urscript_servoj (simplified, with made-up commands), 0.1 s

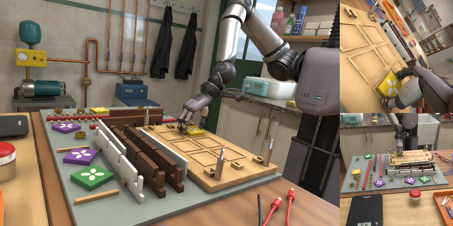R joints 139 23 19 120 54 30 -75, 498 -130 45, 0 -8 -100, 100 6 0, 52, tips 15 8 105, 18 72 105, 4 72 105, -9 34 55. Torso joints 755. Base. Camera 915 397 261, -51 -82 -25, -86 50 12
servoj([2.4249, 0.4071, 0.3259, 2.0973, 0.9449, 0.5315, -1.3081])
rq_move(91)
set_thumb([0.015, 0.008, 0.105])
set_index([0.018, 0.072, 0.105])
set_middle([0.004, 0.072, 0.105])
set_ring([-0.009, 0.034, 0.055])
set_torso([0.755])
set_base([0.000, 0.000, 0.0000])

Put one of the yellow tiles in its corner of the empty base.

servoj([2.4163, 0.4420, 0.3271, 2.1030, 0.9076, 0.5243, -1.2905])
rq_move(138)
set_thumb([0.013, 0.010, 0.105])
set_index([0.017, 0.072, 0.106])
set_middle([0.003, 0.072, 0.105])
